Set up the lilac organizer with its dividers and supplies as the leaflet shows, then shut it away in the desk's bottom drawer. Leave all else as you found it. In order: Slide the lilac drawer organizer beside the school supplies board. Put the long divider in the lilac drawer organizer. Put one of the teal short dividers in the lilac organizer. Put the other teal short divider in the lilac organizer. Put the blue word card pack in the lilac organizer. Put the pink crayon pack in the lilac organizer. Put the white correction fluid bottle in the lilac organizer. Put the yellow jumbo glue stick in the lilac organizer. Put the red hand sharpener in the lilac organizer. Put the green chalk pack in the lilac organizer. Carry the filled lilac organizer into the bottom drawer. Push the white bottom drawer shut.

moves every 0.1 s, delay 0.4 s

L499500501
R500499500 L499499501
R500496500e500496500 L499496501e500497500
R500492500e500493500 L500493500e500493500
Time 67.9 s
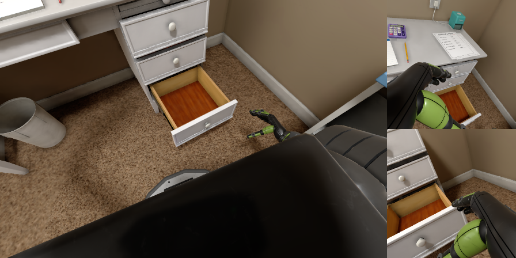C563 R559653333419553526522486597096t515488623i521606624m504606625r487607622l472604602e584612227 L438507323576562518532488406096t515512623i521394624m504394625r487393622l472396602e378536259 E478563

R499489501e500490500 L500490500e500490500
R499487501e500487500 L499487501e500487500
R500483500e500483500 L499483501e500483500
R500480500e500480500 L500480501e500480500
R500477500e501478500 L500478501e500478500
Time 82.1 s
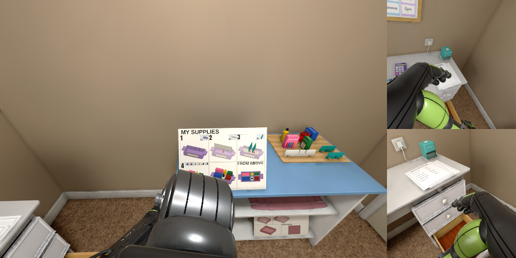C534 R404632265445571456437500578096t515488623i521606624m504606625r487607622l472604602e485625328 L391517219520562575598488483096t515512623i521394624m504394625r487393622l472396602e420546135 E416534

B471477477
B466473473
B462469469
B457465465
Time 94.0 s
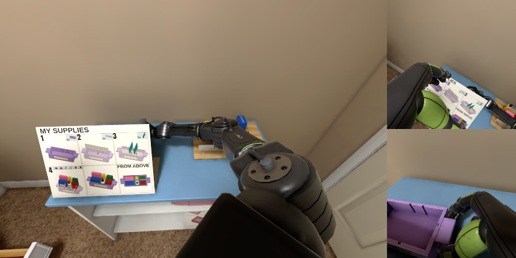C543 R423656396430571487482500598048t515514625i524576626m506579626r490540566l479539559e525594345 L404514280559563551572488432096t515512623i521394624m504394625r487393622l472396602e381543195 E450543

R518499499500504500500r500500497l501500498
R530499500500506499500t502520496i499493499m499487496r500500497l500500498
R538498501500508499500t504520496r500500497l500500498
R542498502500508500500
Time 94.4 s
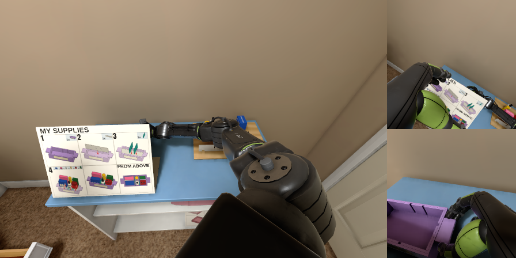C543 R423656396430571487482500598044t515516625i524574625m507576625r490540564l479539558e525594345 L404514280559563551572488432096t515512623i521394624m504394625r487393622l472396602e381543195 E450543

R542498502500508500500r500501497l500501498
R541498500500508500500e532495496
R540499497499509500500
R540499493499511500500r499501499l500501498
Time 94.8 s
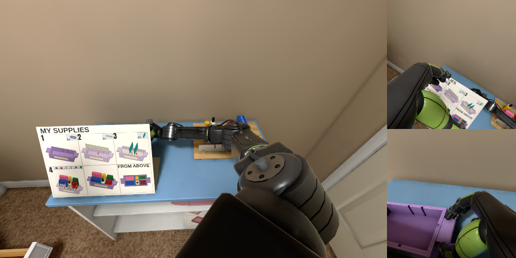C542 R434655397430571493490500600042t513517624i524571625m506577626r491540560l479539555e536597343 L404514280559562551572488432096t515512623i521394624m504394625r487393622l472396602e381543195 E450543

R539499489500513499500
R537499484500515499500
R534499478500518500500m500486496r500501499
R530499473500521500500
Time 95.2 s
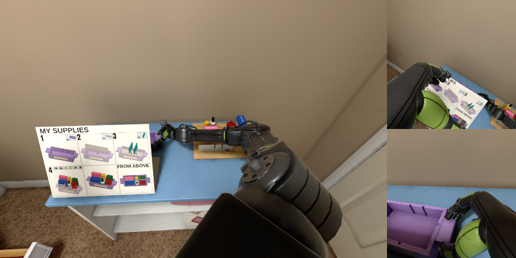C543 R452655397429571502503500600042t515517624i524571625m506577626r491541557l479540553e551596340 L403514281559563551572488432096t515512623i521394624m504394625r487393622l472396602e381543195 E450543

R526499469500523500500e508509489
R521500464500524500500e501516488 L500499498
R517500461500525500500e494524485
R512500459500524500500e488533479
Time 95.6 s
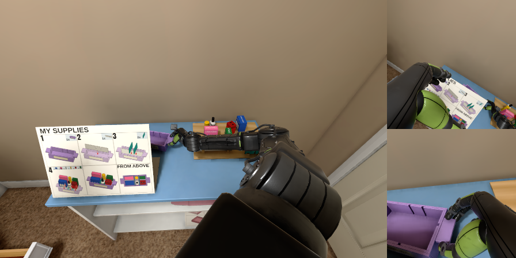C543 R468655392432571518525500597042t515517624i524571625m506577626r490542557l478541551e563595335 L403514281559563551572488432096t515512623i521394624m504394625r487393622l472396602e381543195 E450543

R509500458500523499500e484541470
R507501457499521499500e482544462
R507501457499519500500e482542457
R507501458500515500500e485536455
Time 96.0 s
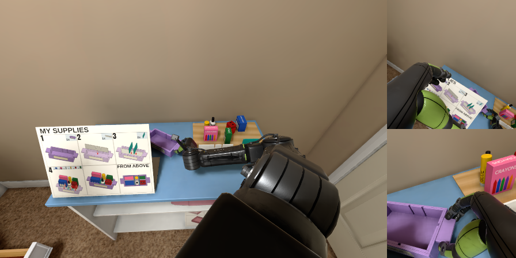C542 R479655379442570541558500582042t515517624i524571625m506577626r490542556l478541551e565602330 L403514281559563551572488432096t515512623i521394624m504394625r487393622l472396602e381543195 E450543

R509501458500512500500e490529453
R512501460499508500500e498520454
R514501463499504500500e505512456
R512500471e508507462
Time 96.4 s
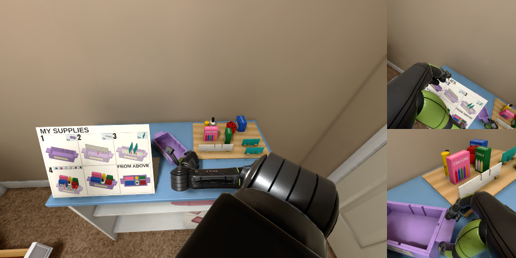C542 R483655364456570556578500562042t515517624i524571625m506577626r490542556l478541551e559619315 L403514281559563551572488432096t515512623i521394624m504394625r487393622l472396602e381543195 E450543

R509501481e507504471
R504501490t504520496r500501500l500501500e503502484
Re501501494
hold
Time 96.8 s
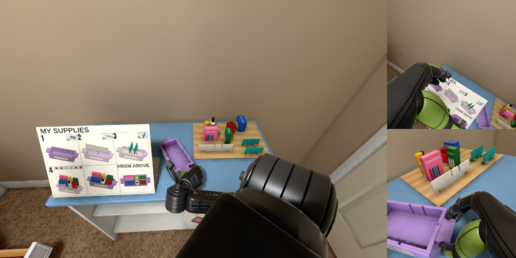C542 R489655346466571562587500549042t515517624i524571625m506577626r490542556l478541551e558628295 L403514281559562551572488432096t515512623i521394624m504394625r487393622l472396602e381543195 E450543

R500500499
hold
R499500499
R498500499 B499499499
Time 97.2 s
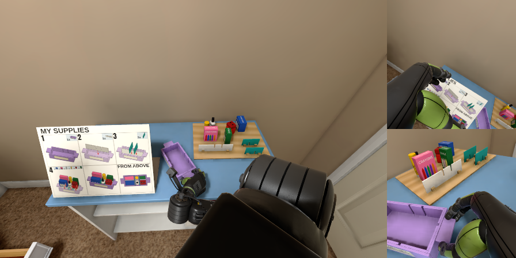C542 R492655341466570562587499549042t515517624i524571625m506577626r490543556l478542551e560629288 L403514281559562551572488432096t515512623i521394624m504394625r487393622l472396602e381543195 E450543

R497500499 B498499499
R495500500 B497499498
R494500500499499500500 B496498497
R492500500t504519496i497492498m500485495 B495497497
R492500500500499501500 B494497497
R491501500 B494497496
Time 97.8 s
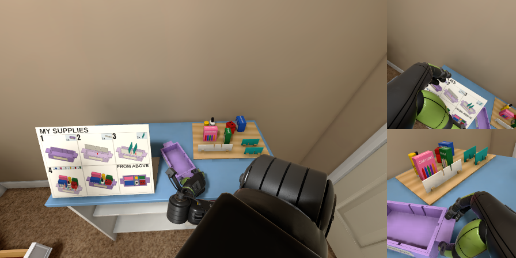C542 R491655341466571562587499549042t515517624i525571625m506577626r490543556l478542551e559629288 L403514281559562551572488432096t515512623i521394624m504394625r487393622l472396602e381543195 E450543

R489501500499499501500 B493497495
R488500500 B492496495
R487501500 B491495495
R486501501499499501500 B491495494
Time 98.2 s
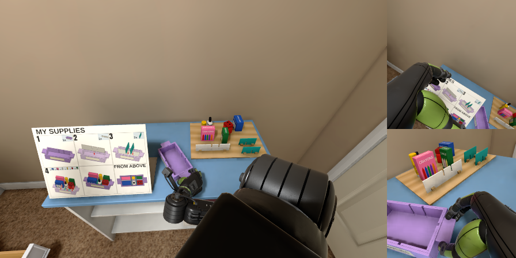C542 R488655341465570562587499550042t515517624i524571625m507577626r490543556l478542551e557630288 L403514281559562551572488432096t515512623i521394624m504394625r487393622l472396602e381543195 E450543

R485501501 B490495493
R483501501499499500500t505520496i498493499 B490495493
R483501501499498500500e484503506 B489495493
R482501501e484503506 B488494492
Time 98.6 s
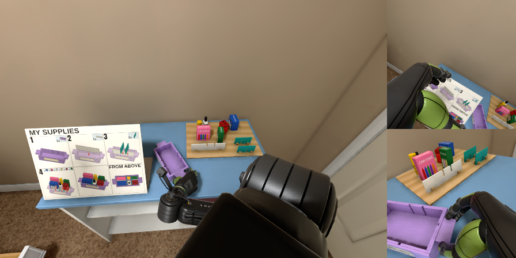C542 R482655342465570562586499551042t515517624i524571625m507577626r490543556l478542551e552632289 L403514281559562551572488432096t515512623i521394624m504394625r487393622l472396602e381543195 E450543

R481501501499499501500 B488493492
R480501500498499501500 B488493492
R480501501498498501500 B487493491
R479501501499498500500 B486493491
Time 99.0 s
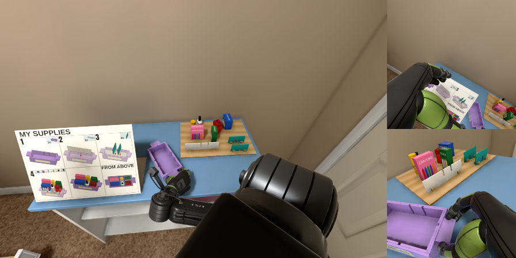C542 R475655342463570561585499553042t516517624i524571625m507577626r490543556l478542551e545633290 L403514281559562551572488432096t515512623i521394624m504394625r487393622l472396602e381543195 E450543

R478501501499498500500 B486493491
R478501501 B485493491
R478502500499499501500 B485493490
R478502500499498501500e480499504 B485493490
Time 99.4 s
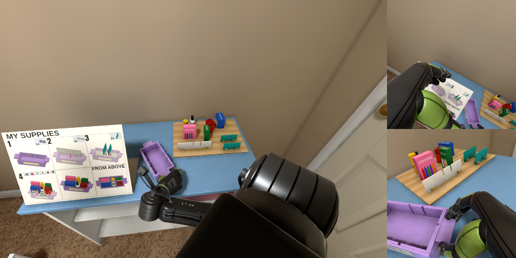C542 R466655343461570560584499555042t516517624i524571625m507576626r490543556l478542551e537634291 L403514281559562551572488432096t515512623i521394624m504394625r487393622l472396602e381543195 E450543

R477502500e480498504 B485492490
R477502500498498500500 B485492490
R477502499 B485492490
R477502499498498501500 B485492490
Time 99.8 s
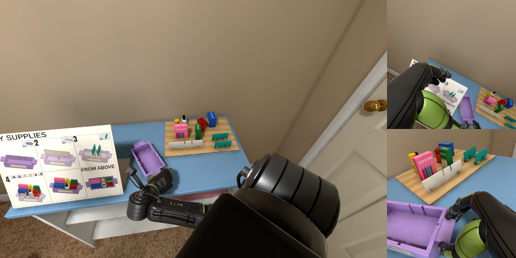C542 R456655343460570559582499557042t516517624i524571625m507576626r490543556l478542551e528635291 L403514281559562551572488432096t515512623i521394624m504394625r487393622l472396602e381543195 E450543

R477502499 B484492490
R478502499499498500500 B484492490
R478502499 B485492490
R478502499498499501500 B485493490
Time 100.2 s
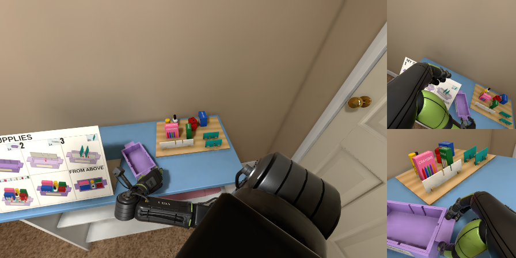C542 R445655343458570558580499560042t516517624i524571625m507576626r490543556l478542551e519634292 L403514281559562551572488432096t515512623i521394624m504394625r487393622l472396602e381543195 E450543

R479502499498499501500 B485493490
R479502498498499500500 B485493491
R480502498498499500500 B486492491
R480503498498499500500e482492502 B486493491
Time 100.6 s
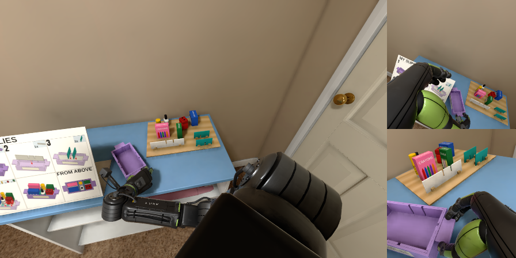C542 R434655343456570557578498562042t516517624i524571625m507576626r490543556l478542551e510632292 L403514281559562551572488432096t515512623i521394624m504394625r487393622l472396602e381543195 E450543

R481503498499499500500 B486493491
R482503498498499500500 B487493491
R483503498498499500500 B487493491
R484503498498499501500 B488494492
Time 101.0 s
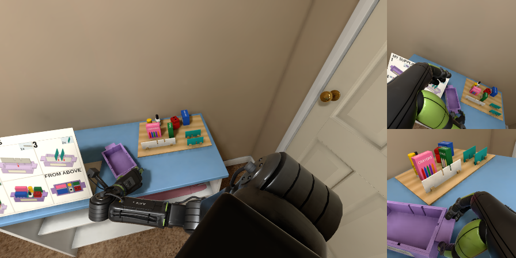C542 R424654342455570555576499565042t516517624i524571625m507577626r490543556l478542551e502630292 L403514281559562552572488432096t515512623i521394624m504394625r487393622l472396602e381543195 E450543

R485503498 B488494493
R485503498498500500500 B489494493
R487503498498499500500 B489495493
R488503498 B490495493
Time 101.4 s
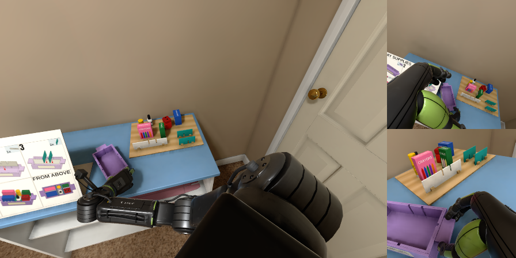C542 R414654341453570554574499567042t516517624i524571625m507576626r490543556l478542551e494626292 L403514281559562552572488432096t515512623i521394624m504394625r487393622l472396602e382543195 E450543

R489503498498500500500 B491495494
R490503499 B491496494
R491503499498500500500 B492496495
R493503498 B493496495
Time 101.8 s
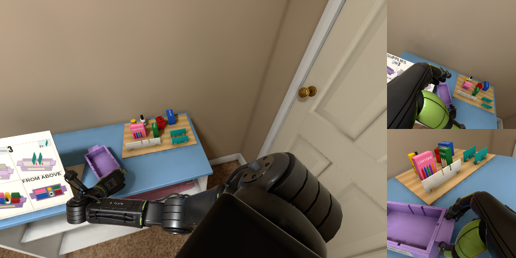C542 R406654340451570553573499569042t516517624i524571625m507576626r490543556l478542551e487622291 L404514281559562551572488432096t515512623i521394624m504394625r487393622l472396602e381543195 E450543

R494503499 B494497496
R495503499498500500500 B494497496
R497503499 B495497497
R499503499 B496498498
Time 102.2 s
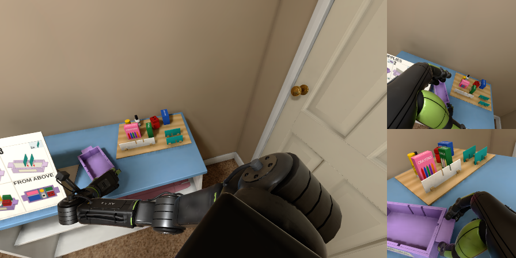C542 R400654339451570552571499570042t516517624i524571625m507576626r490543556l478542551e482619290 L404514281559562551572488432096t515512623i521394624m504394625r487393622l472396602e382543195 E450543

R500503500 B497499498
R500503500 B498499498
hold
hold
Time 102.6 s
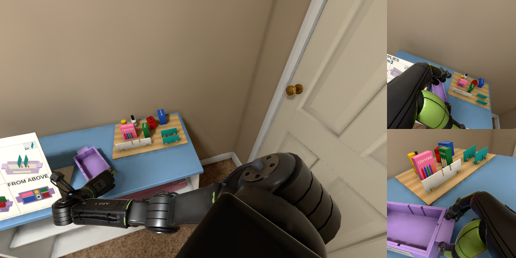C542 R396654339450570551570499571042t516517624i524570625m507576626r490543556l478542551e478616290 L404514281559562552572488432096t515512623i521394624m504394625r487393622l472396602e382543195 E450543

hold
R510498499500498500500e512509506
R521497497500495500500e528520513
R533497498500491501500e545526522
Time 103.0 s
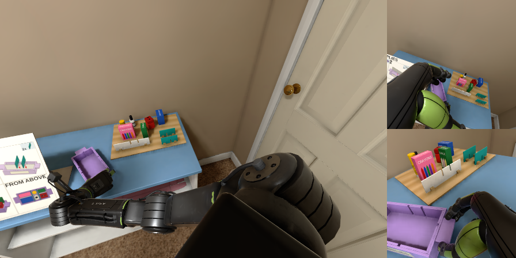C542 R395654338450570551570499571042t515517624i524570625m507576626r490543556l478542551e477615290 L404514281559562552572488432096t515512623i521394624m504394625r487393622l472396602e382543195 E450543

R540498499499487501500e556526526
R544499503499482500500e565522528
R544500508500479500500
R543500515500477500500t500521496i499494499m499486495
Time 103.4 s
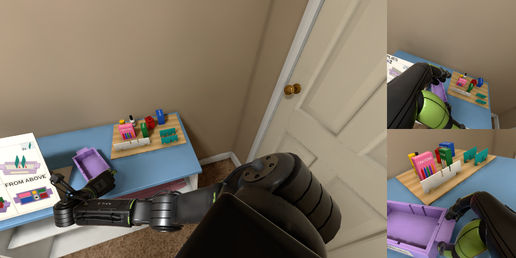C542 R399654337448570549567498574042t517517624i523571625m507576626r490543556l478542551e483619292 L404514281559562551572488432096t515512623i521394624m504394625r487393622l472396602e382543195 E450543

R540500522499476500500
R537500528499477500500
R536500532500478500500
R533500535500479501500
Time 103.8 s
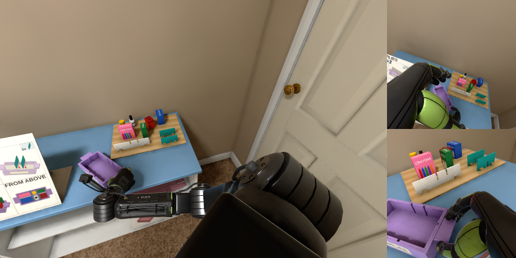C542 R416654338437570534547499588042t518517624i523571625m507576625r490543556l478542551e510629304 L404514281559562551572488432096t515512623i521394624m504394625r487393622l472396602e381543195 E450543

R530499537499480501500e545460535
R529499539499482500500t500520496i499495499e536457534
R527499539500483500500e528458529
R522499533500486500500
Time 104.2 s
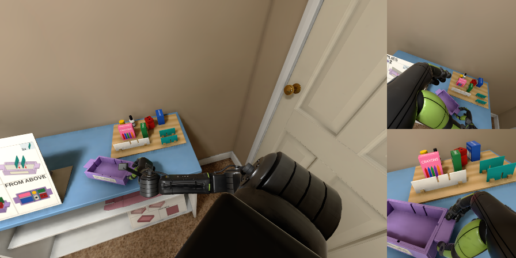C542 R431654348429570510513499599042t517516624i523571625m506575625r490543556l478542551e539623319 L403514281559562552572488432096t515512623i521394624m504394625r487393622l472396602e381543195 E450543

R517499525500490500500
R510498514
R504498506
hold
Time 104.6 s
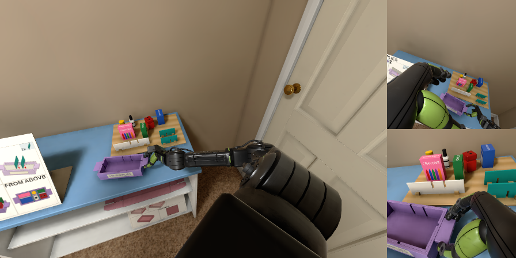C542 R442655361429570489484499599042t516516624i523571625m506576625r490543556l478542551e555606332 L403514281559562551572488432096t515512623i521394624m504394625r487393622l472396602e381543195 E450543

hold
hold
hold
R501498500
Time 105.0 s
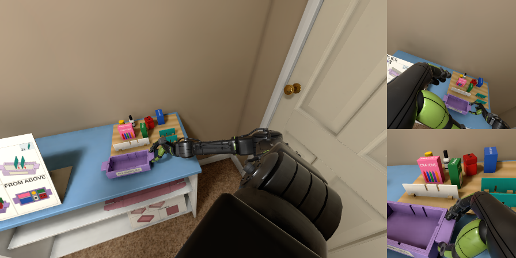C542 R447655368431570482474499597042t515517624i523571625m506576625r490543556l478542551e558599336 L403514281559563551572488432096t515512623i521394624m504394625r487393622l472396602e381543195 E450543

R501498501
hold
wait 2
R500497499500500500500t501511499i500497500m500492498
R500496499t500501500i500499500m500499500
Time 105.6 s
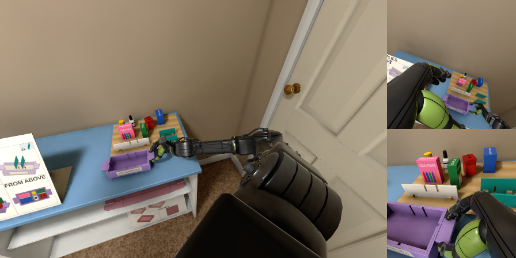C542 R447655368431570483475499597042t515517624i523571625m506576625r490543556l478542551e558599336 L403514281559563551572488432096t515512623i521394624m504394625r487393622l472396602e381543195 E450543

R501490499t500498500i500502500m500502500
R500482499t501497500i500505500m500504500
R498475501t501492499i500513500m500509499r500499502l500499501
R494471503500500498500t500492500i500513500l500498504
R484470512502500495500i500510500r500498506l501498506
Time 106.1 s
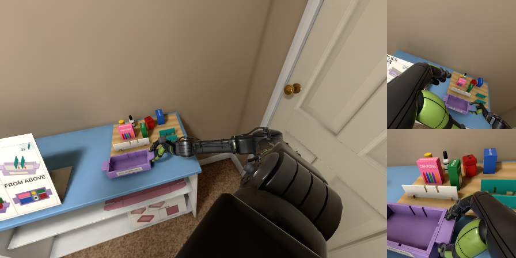C542 R447654368431570482474499597044t514515624i523570625m506577626r490543556l478542551e558598336 L403514281559563551572488432096t515512623i521394624m504394625r487393622l472396602e381543195 E450543

R473472521503500492500r500499504l500499504
R466481526504499491500e459495516
R463490528504499490500t500501500r500500502l500500502e452498513
R465498527504500490500e451502508
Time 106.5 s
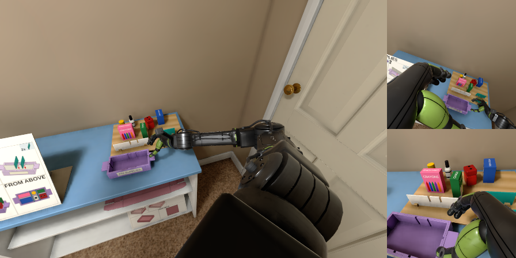C542 R446645369431571483475499597059t515509624i523581625m506585625r490542558l478541552e558593339 L403514281559563551572488432096t515512623i521394624m504394625r487393622l472396602e381543195 E450543

R469503524504500491500r500500502e453503504
R477504518504500493500r500500502l501500501e463502501
R485503511503500496500r500500502e474501499
R494502505l500500501
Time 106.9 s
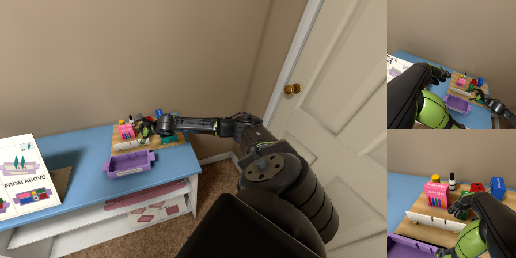C543 R430637382443581487473497596064t515507624i523586625m506587625r490541562l478540557e542591345 L403514281559563551572488432096t515512623i521394624m504394625r487393622l472396602e381543195 E450543

R499500501r500499501l500499501
hold
hold
hold
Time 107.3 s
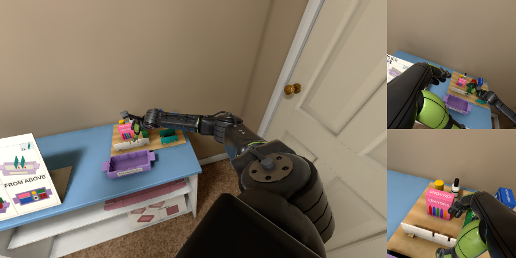C543 R421640389450586490472495596064t515507624i523586625m506587625r490541565l479540558e527591346 L404514280559563551572488432096t515512623i521394624m504394625r487393622l472396602e381543195 E450543

hold
hold
hold
R501499498
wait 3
R498504499t500512500i500488500m500488500
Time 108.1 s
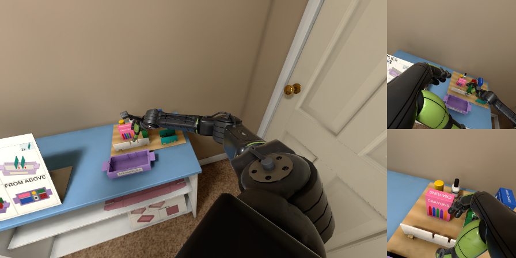C543 R421640390450586491473495596064t515507624i523586625m506587625r490540566l479539559e526591346 L404514280559563551572488432096t515512623i521394624m504394625r487393622l472396602e381543194 E450543

R495510499501500499500
R492517498t500512500i500488500m500488500
R491520499t500510500i500488500m500489500
R493520499t500509500i500490500m500489500
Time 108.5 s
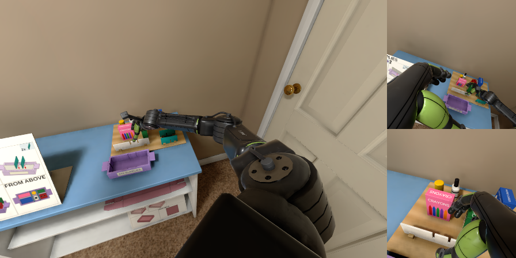C543 R421640390450586491473495596063t515508624i523586625m506586625r490540566l479539559e526591346 L404514280559563551572488432096t515512623i521394624m504394625r487393622l472396602e381543194 E450543

R496516499t500509500i500495500m500496500
R499513499t500503500i500497500m500496500
R501510499t500499500i500499500m500499500
R502505499t501504498i500496499m500496499
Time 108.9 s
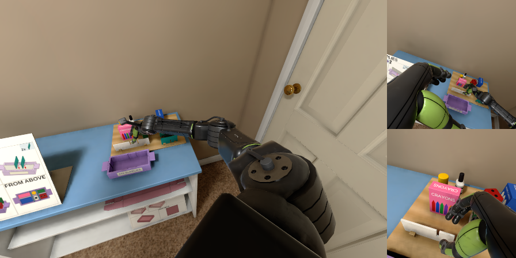C543 R418648389451587491472494596031t515523624i523569626m506570625r490540566l479539559e521595344 L404514280559563551572488432096t515512623i521394624m504394625r487393622l472396602e381543194 E450543

Rt500501500i500499500m501500500
R500499499t501507498i500497499m500498499l500500499
Rt501511497i499495498m500495498r500500497l501500497
Rt500502501i500496501m500496501r500500501l501500500
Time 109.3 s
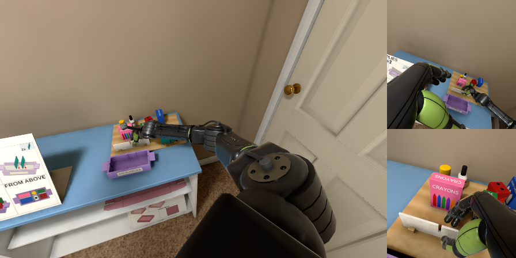C543 R417654389451587491472494596022t515527624i523564625m506565625r490540566l479539559e518597342 L404514280559563551572488432096t515512623i521394624m504394625r487393622l472396602e381543194 E450543

Rt499499502i501499501l500500501
Rt499497502i501498501m500498501
Rt500503501i500495500m500495500
Rt500505500i500495500m500495500
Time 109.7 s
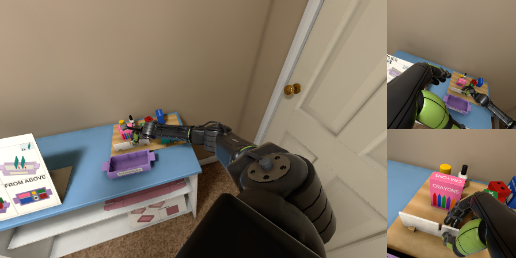C543 R417654389451587491473494596009t516536622i523559624m506561623r490540564l479539558e518598342 L404514280559563551572488432096t515512623i521394624m504394625r487393622l472396602e381543195 E450543

Rt500505500i500494500m500495500
Rt500506500i500495500m500495500
Rt500503499i499498499m500499499
Rt501508497i499497498m499498498r500501498l501500499
